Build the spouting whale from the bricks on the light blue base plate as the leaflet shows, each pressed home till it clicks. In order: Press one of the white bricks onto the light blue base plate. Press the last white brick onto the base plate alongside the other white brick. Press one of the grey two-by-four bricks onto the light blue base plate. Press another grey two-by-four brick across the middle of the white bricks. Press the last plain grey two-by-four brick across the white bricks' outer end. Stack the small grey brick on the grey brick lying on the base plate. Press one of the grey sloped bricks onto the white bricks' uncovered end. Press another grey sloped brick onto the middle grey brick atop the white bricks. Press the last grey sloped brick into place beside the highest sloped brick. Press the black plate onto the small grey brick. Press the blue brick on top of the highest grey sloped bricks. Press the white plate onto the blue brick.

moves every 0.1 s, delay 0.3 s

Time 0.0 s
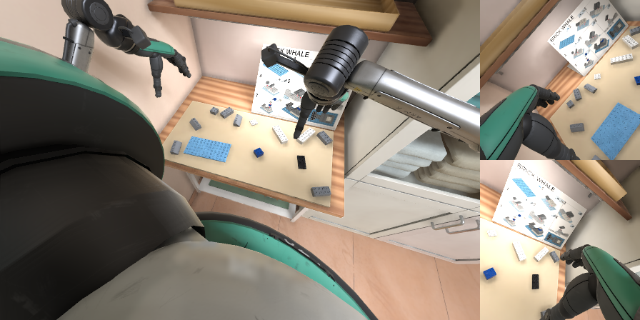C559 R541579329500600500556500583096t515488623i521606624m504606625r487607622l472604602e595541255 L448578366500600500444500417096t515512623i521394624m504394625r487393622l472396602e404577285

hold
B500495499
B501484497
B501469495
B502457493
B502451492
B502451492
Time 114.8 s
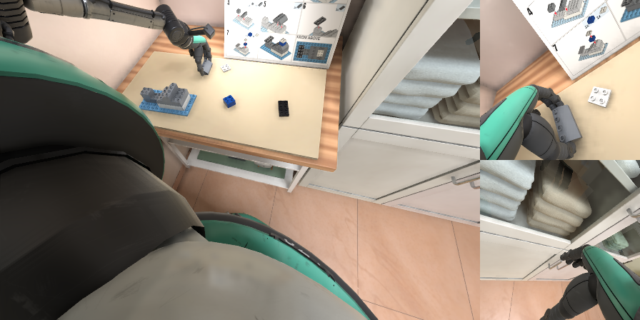C564 R640586279500600500569500573096t515488623i521606624m504606625r487607622l472604602e614528176 L457608407500600501480501402060t515491624i524416625m506416625r490460566l478461559e411518321

L500489500r500500497
L500484500r500500497l500499498
L500485499r500500497l500500498
hold
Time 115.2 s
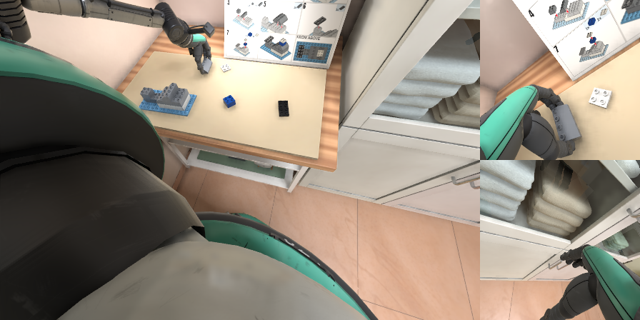C564 R640586279500600500569500573096t515488623i521606624m504606625r487607622l472604602e614528176 L457607407500600501480501402057t515488624i523416625m506416625r490460562l479460555e411518320

L500498500r500499497l500499498
hold
hold
L499488498
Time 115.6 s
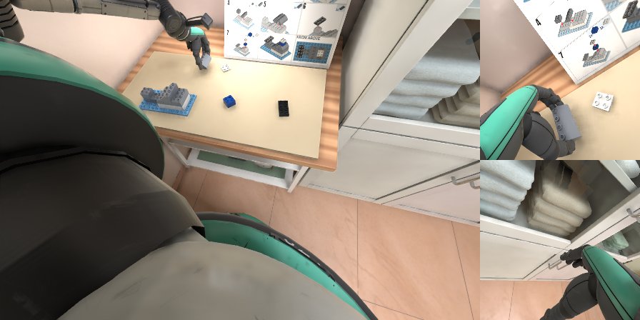C564 R640586279500600500569500573096t515488623i521606624m504606625r487607622l472604602e614528176 L457602407500600501480501402057t515488624i523416625m506416625r490460559l479460553e409517319

L497476494r500499499l500499499
L494468483
L491469471499501500500
L489476460t503457487m500522495r499499499e466568459
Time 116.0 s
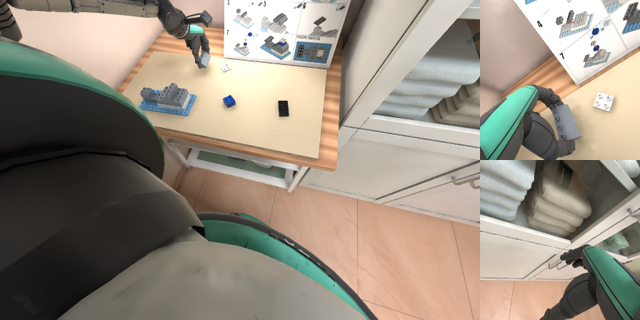C564 R640586279500600500569500573096t515488623i521606624m504606625r487607622l472604602e614528176 L456599407500600501480501402057t515488624i523416625m506416625r490459557l478459552e408517318

L487485454499501499500e477574456
L483493452499501499500
L483496451498501500500
L482500450
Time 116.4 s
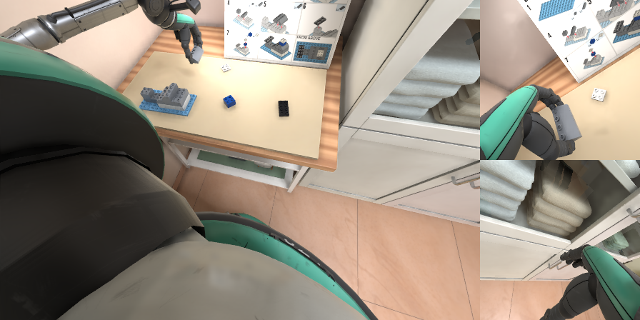C564 R640586279500600500569500573096t515488623i521606624m504606625r487607622l472604602e614528176 L452587394501600501479501402057t515488624i523416625m506416625r490458556l478458551e395534306

L482503452498501500500
L484508457
L487513464e498514460
L492517477
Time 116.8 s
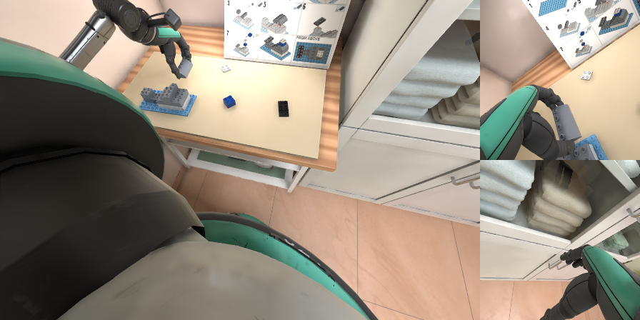C564 R640586279500600500569500573096t515488623i521606624m504606625r487607622l472604602e614528176 L445586374501600500479500402057t515488624i524416625m506416625r489457556l478458551e390557286

L496517489
L499511496499501500500
hold
hold
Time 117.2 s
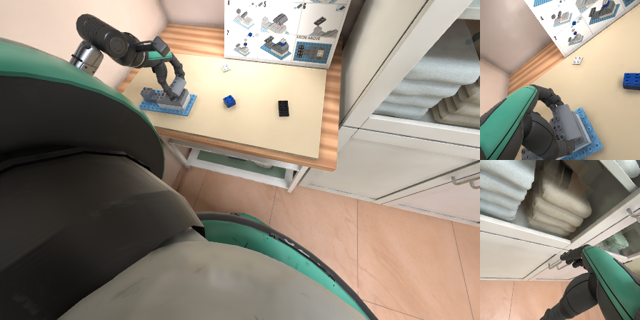C564 R640586279500600500569500573096t515488623i521606624m504606625r487607622l472604602e614528176 L441592361502600499478499402057t515488624i524416625m506416625r489457556l478458551e390564269

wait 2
L499501501500499501500
L498503502501499501500
L497503502502499501500
L497503501
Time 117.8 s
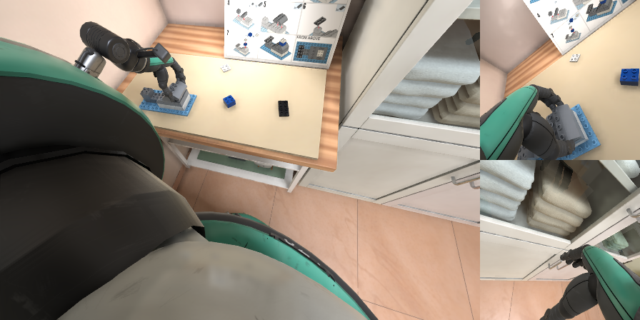C564 R640586279500600500569500573096t515488623i521606624m504606625r487607622l472604602e614528176 L440594360501600498477498403057t515488624i524416625m506416625r489457556l478458551e390564268

L498503500
L499503500
L500502500
L500502500
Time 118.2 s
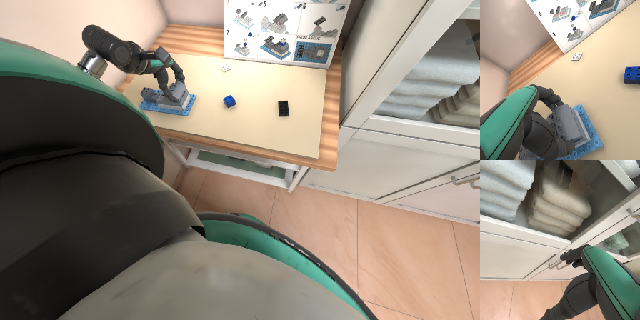C564 R640586279500600500569500573096t515488623i521606624m504606625r487607622l472604602e614528176 L439595361500600500479500402057t515488624i524416625m506416625r489457556l478458551e390565267

hold
hold
L500503500
L500506500
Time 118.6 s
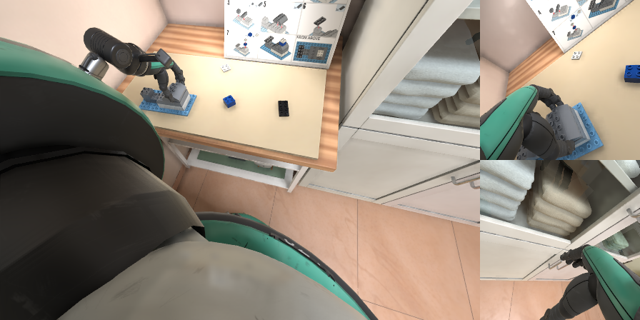C564 R640586279500600500569500573096t515488623i521606624m504606625r487607622l472604602e614528176 L439596361500600500479500402057t514488624i524416625m506416625r489457556l478458551e390565267

L500509500t505456487r500499500
L500512500
L500514500
L500514500
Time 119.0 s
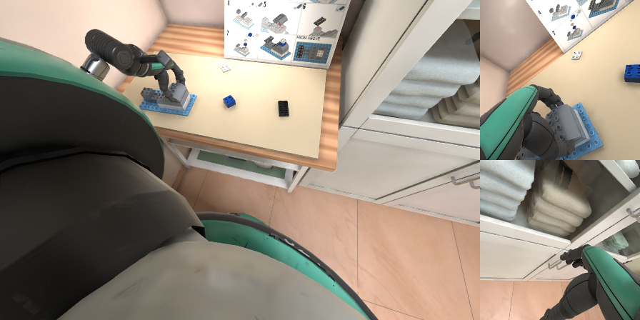C564 R640586279500600500569500573096t515488623i521606624m504606625r487607622l472604602e614528176 L439597362500600501479501402057t514488624i524416625m506416625r489457556l478458551e390565267

L499514500
hold
hold
L499508500t503466493i499518498m500516497
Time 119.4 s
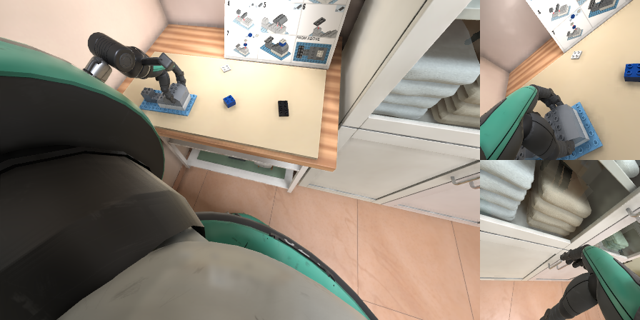C564 R640586279500600500569500573096t515488623i521606624m504606625r487607622l472604602e614528177 L439598362500600501479501402057t514488624i523417625m506416625r490457556l478458551e390566267

L499503499t501488499i500506500m500506499
L499502500t500501500i500499500m500499500
Lt500501500i500499500
L500502499t500501500i500498500m500498500
L500500499t500501500i500498500m500498500
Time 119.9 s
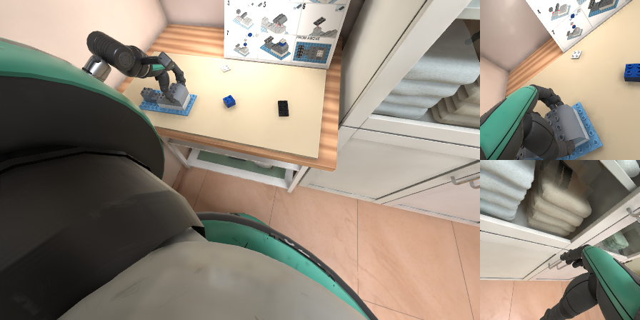C564 R640586279500600500569500573096t515488623i521606624m504606625r487607622l472604602e614528176 L439597362500600500479500402058t514489624i524416625m506416625r490457556l478458551e390565267

L500493499t500505499i500495500m500495500r500501501l500501501
L500486500t500510499i500489500m500488500r500500503l500500503
L500482500t501508500i500491500m500491500r500501504l500501504
L500483500t501504501i500497500m500496500r500503505l501502506
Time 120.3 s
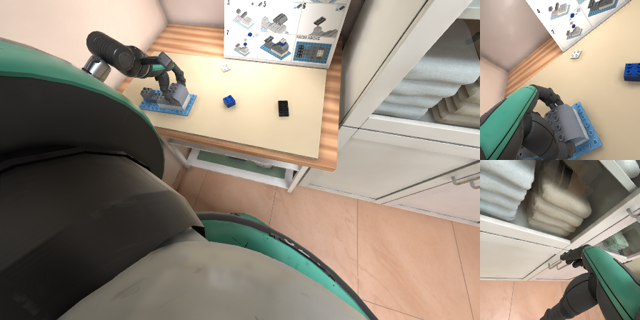C564 R640586279500600500569500573096t515488623i521606624m504606625r487607622l472604602e614528176 L439597361500600500479500402063t514492624i524414625m506413625r490457556l478458551e390565266

L500489500i500503500m500502500r500502506
L500496500t500499500m500504500l500501502
Lt500499500r500500502l500500502
Lr500500502
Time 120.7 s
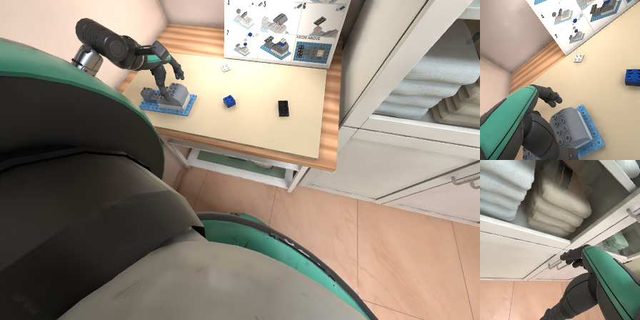C564 R640586279500600500569500573096t515488623i521606624m504606625r487607622l472604602e614528176 L439591361500600500479500402082t515501624i524404625m507403625r490459560l478459555e390565268

hold
Lt500501500i499498500m499506500
Lt500505500i496494500m498525492
Lt500510500i493490500m499540474
Lt500511499i493490499m500539460
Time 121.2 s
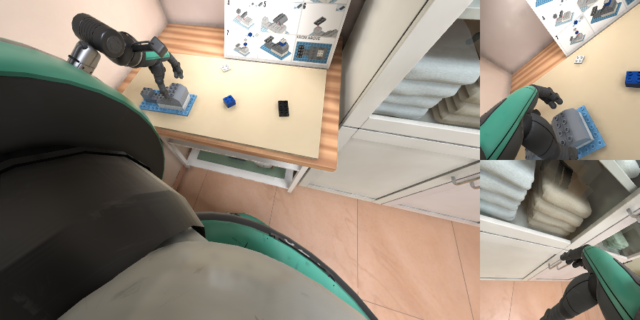C564 R640586279500600500569500573096t515488623i521606624m504606625r487607622l472604602e614528176 L439590361500600500479500402077t515499624i524407625m506407625r490460566l478460559e390565268

Li497494499m500523462l501501500
Li497498499m501509476
Lm501502490
Lm501500496
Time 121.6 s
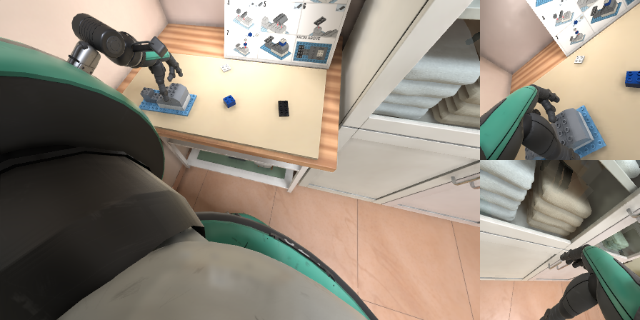C564 R640586279500600500569500573096t515488623i521606624m504606625r487607622l472604602e614528176 L439590361500600500479500402072t515509624i518397625m505448599r490460566l478460559e390565268

Lm500500498
hold
hold
hold
hold
